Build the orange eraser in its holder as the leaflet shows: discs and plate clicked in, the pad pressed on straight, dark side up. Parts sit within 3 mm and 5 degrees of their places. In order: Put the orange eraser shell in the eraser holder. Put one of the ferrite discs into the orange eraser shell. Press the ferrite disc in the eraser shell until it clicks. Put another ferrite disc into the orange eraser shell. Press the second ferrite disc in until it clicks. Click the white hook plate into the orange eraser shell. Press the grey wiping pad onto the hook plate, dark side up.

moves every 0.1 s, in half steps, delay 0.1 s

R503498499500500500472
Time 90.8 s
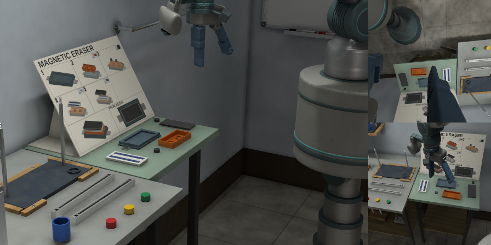C519 R512602655501600500423501436090e585484684

R501502503500494500500
R499510508499484502500
R498524520499468502500
R493540529497450503500
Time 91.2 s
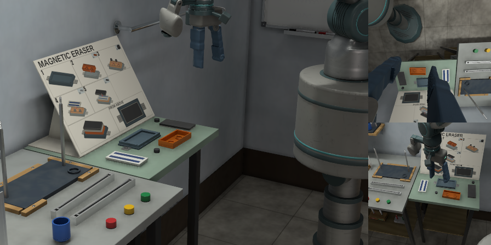C519 R511604656500600500428500431062e584484684

R490550537497436503500
R490554539497432503500
R490554539497430501500
R490554539497430501500
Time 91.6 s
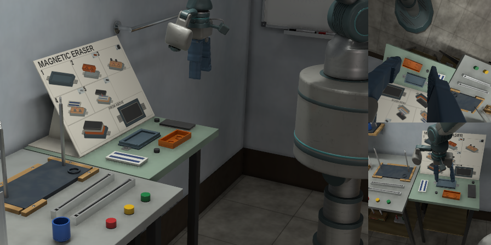C519 R509615663500600497465497406062e579487686

R489554541497430501500
R489554541496430501500
R490554539496430501500
R490554539496430501500
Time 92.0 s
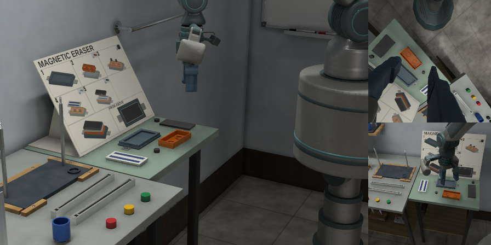C519 R506627672502600494515494401062e570492688

R490558539497430501500
R492562539498430499500
R492570539499432497500
R490580537499436497500
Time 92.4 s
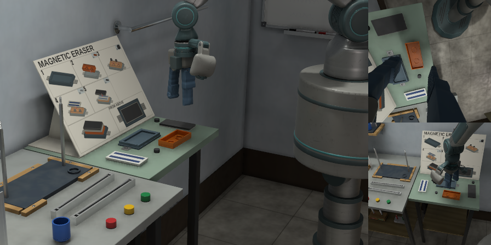C519 R504640680506600493561491421062e560499691

R492582531498446499500
R495578522498462499500
R500560513500480500500
R503540505500492500500
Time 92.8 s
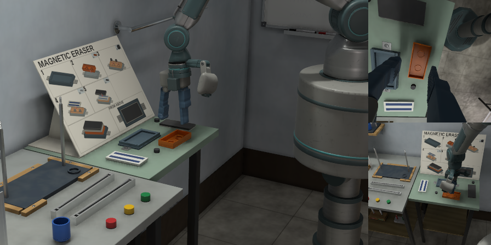C519 R502657685510599493584488447062e548511694

R504520501
hold
R503498499501500503500
R503496499
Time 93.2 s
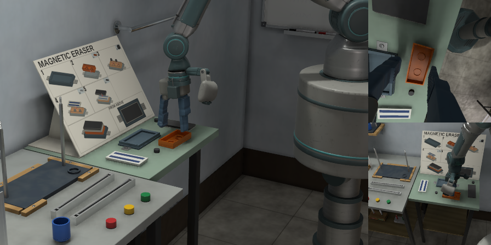C519 R502661686510599494585488448062e545515694

hold
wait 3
R504494499
hold
hold
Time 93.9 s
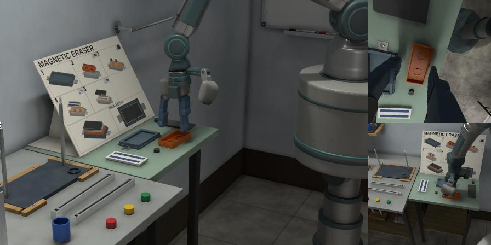C519 R502661686509599494585489448062e545515694

hold
R501506498
R501516496
R503526497
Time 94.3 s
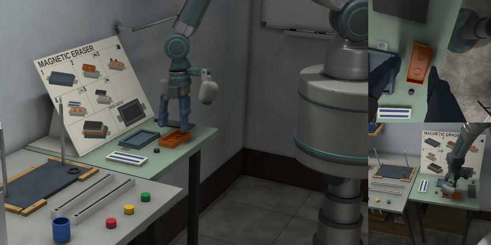C519 R502662685509599494585489448062e545515693

R503530497500500500500
R503526497
R503516497
R503506499
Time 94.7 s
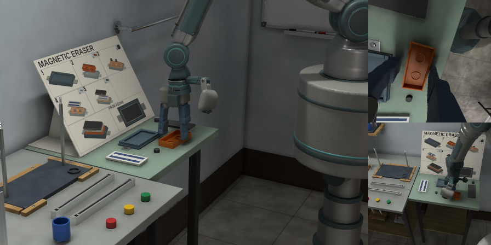C519 R502668685510599494585489448062e542519693

hold
hold
R502496501500500500484
hold
hold
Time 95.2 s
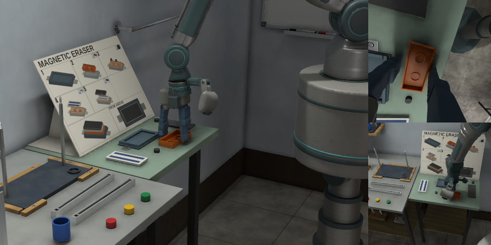C519 R502668685510599494585489448062e542520693

hold
hold
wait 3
R502484501
R496470501
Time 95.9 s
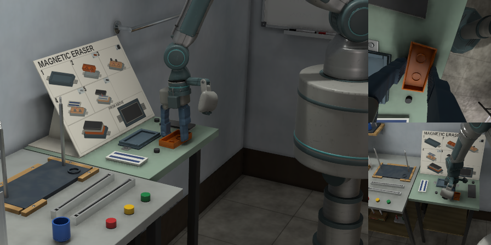C519 R502668685510599494585489448050e542520693

R470460501500498500500
R442462505
R417474505500496500500
R408488506500496500500
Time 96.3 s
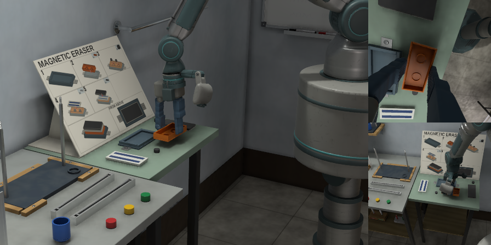C519 R496662685510599494585488449050e543518693

R417498505500496500500
R433504506
R457508503501498504500
R479508502
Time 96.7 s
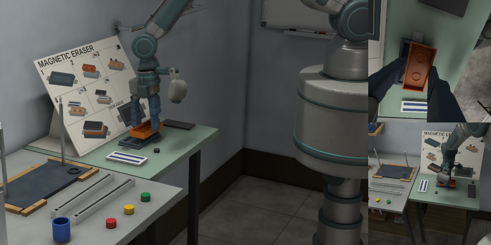C519 R478661686511599494586487451050e537528694

R494504500
hold
R502498501500500500500
hold
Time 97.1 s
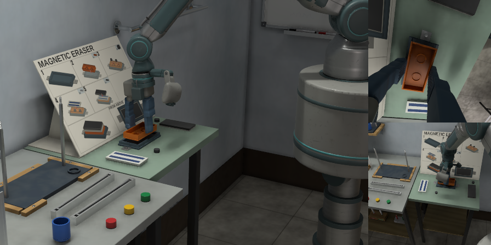C519 R475663687510599495587489452050e536530694

hold
hold
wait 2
R501500498497498501500
R501504498
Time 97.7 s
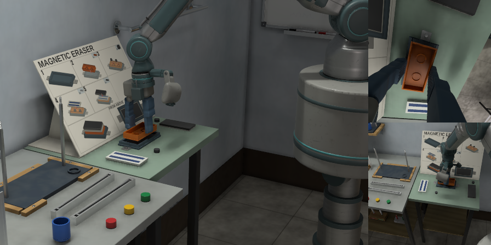C519 R475663687510599494587489452050e536530694

R501510498
R503512499
R503510499
R503506499499500502510
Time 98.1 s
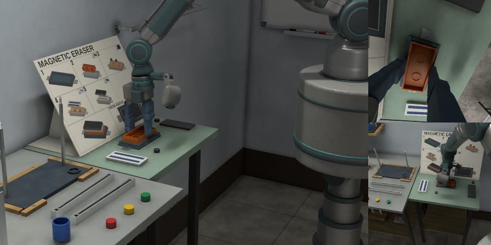C519 R475666686510599494587488452050e535532695

R503502499499500502508
hold
hold
hold
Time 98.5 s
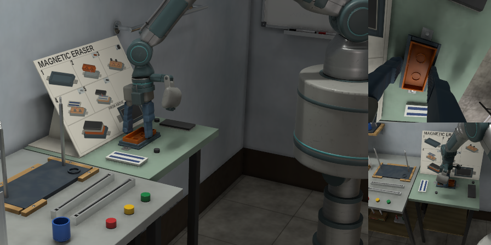C519 R475667686509599493587489452058e535533695

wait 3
R504496499
R507494498
R507484498500502500500
R505472504500506500500
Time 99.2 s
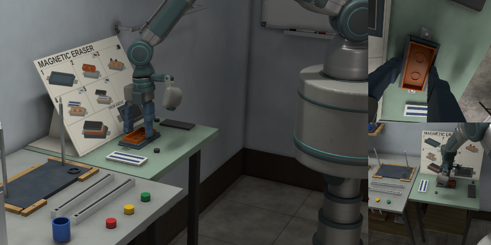C519 R475666686509599493587489452058e535532695

R505466525499522497500
R509470545497542495462
R510480560495556494500
R512490567494562494500
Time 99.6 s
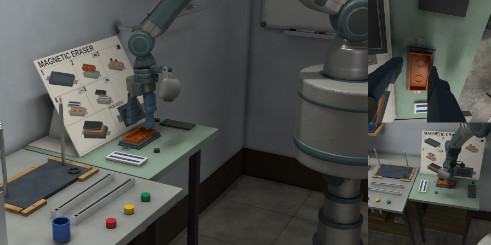C519 R476661692510599490575486436052e537528698

R514496569494566494500
R512496569493566496500
R510496568492566498500
R509496570492564498500
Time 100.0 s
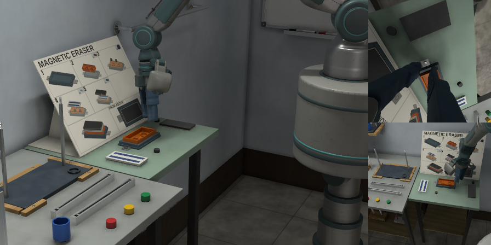C519 R478660706507598481538480409020e538526709

R509496570492564498500
R512498569492564499500
R510498568492566499500
R510498568491564501500
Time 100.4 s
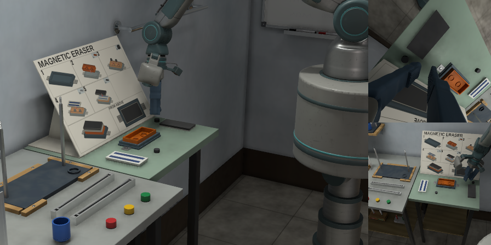C519 R480660721498597474492474404020e541525721

R506502561493554502500
R508506549495544503500
R505510531497530501500
R503510516500516500500
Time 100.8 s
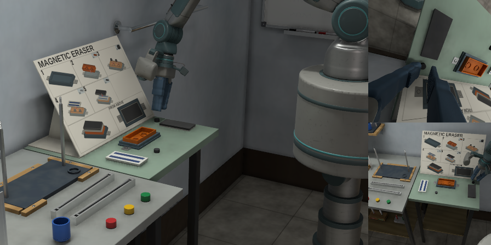C519 R481661732487595472458470414020e544524730

R503506505
hold
hold
hold
hold
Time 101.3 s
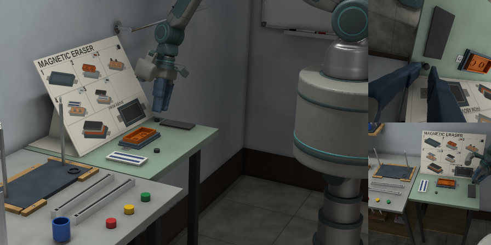C519 R481663733486595473455470416020e544525731

hold
R501506496
R498516493
R495528490
R495530488
R497526491
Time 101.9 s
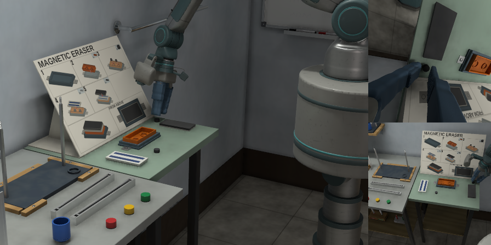C519 R480666732486595473455470416020e542527731

R500516494
hold
hold
hold
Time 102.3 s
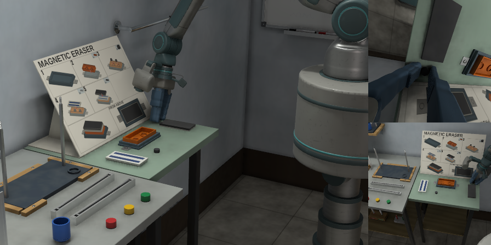C519 R479671731486595473455470416020e540531730

R502498501500502500492
hold
hold
R503498499
hold
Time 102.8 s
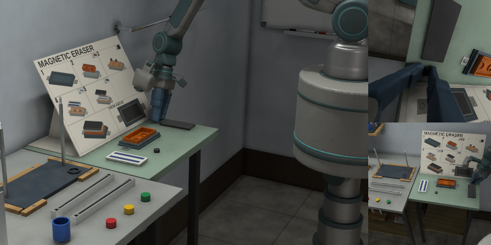C519 R479671731486595473454470416015e540531730

hold
R503484499
R501470492
R492456466
R483456436499500502500
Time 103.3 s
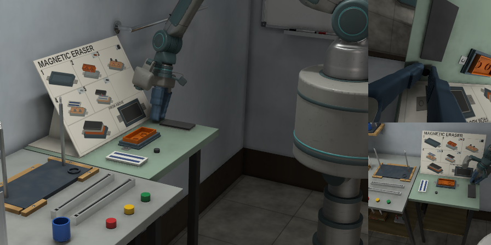C519 R479668730486595473454470416015e541529730

R476468411497500501500
R473484401
R471494399497500501500
R472496397
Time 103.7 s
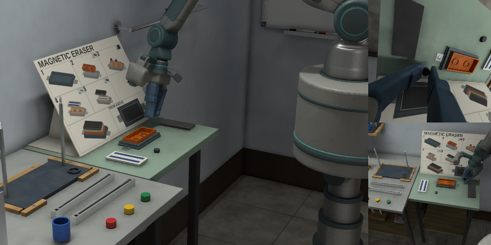C519 R474662714486595473454469417015e540525719

R472496397497500503500
R473498399
R477500413
R481502429497500501500
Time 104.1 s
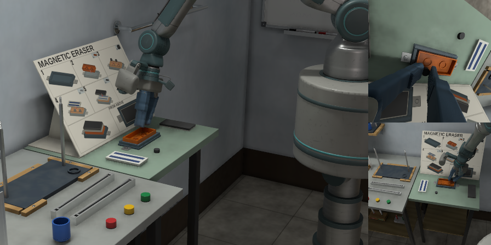C519 R468662693485595472454468417015e538526707

R488506452
R494510473
R499506489
hold
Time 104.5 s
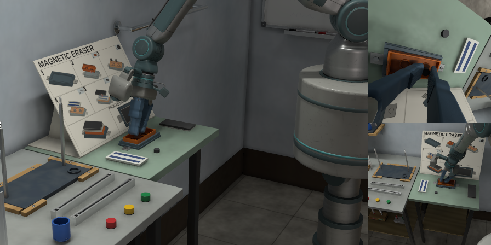C519 R464664682485595471454467417015e536530701

R503496499499500502500
hold
hold
hold
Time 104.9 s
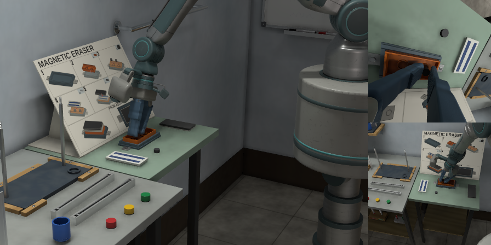C519 R464665682484594471454467418015e536530701

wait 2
R504502499
R505508497
R505510497
R503508499
R502506501
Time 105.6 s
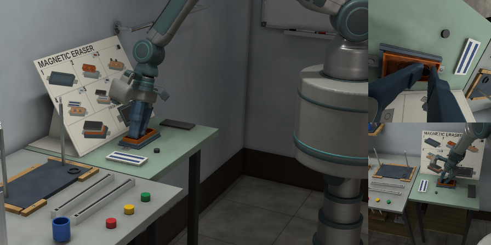C519 R465666681484594471454467417015e535531700

R502504501498500499504
hold
hold
hold
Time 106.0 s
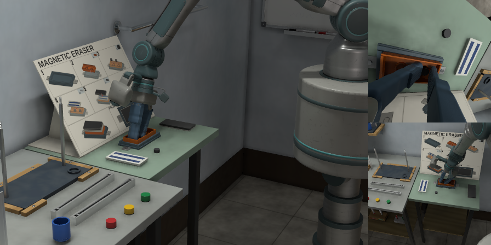C519 R464668681485594470454466418019e535532701

hold
hold
R504486501505500497500
R505478504510500495500
R508480509515500492500
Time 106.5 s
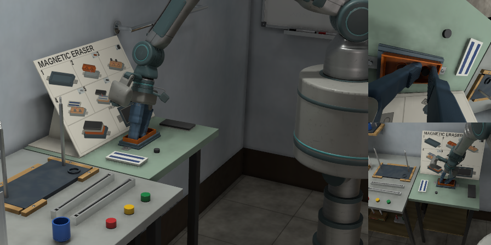C519 R465667682485595471454468417019e535532700

R512494516517500493500
R510506514512500495500
R506514506
R504520501
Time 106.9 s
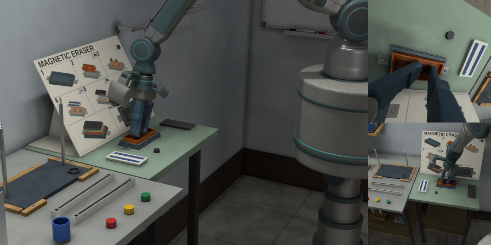C519 R466666684490598480453478415019e535530698

R504526501
R504528499
hold
hold
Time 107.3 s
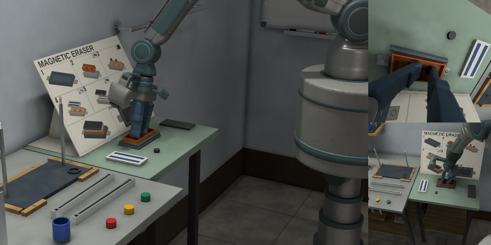C519 R466667684489597480453478415019e535532698

R504532499
R504536499
R504538499
hold
hold
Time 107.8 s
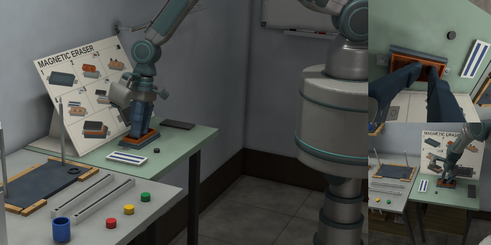C519 R466667684489597480453477415019e535532698

R504522499
R504504499
R508482496500492500500
R511464493499482502500
R520458483497462503500
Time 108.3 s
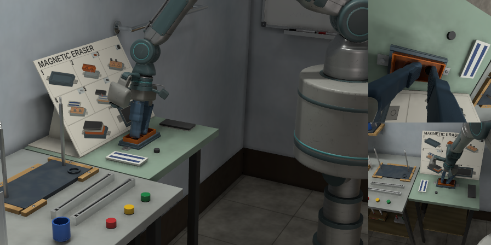C519 R466666684490597480454478414019e535531698

R527468475497442501500
R528486471496432501500
R526492471496430501500
R530496472496430499500
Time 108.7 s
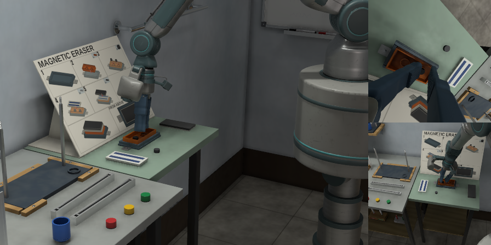C519 R470660680497597476488475404019e537527698

R530496472497430497500
R529498474497430497500
R531500474497430497500
R529498474497430497500
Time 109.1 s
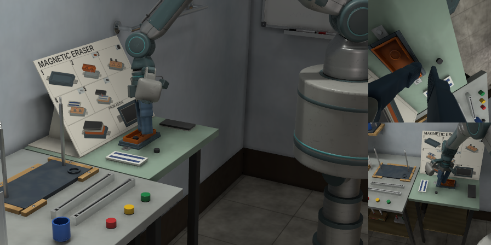C519 R476660674511596475536473411019e536530695

R529498476497432497500
R526502477497436497500
R525508481499444497500
R519512487501462498500
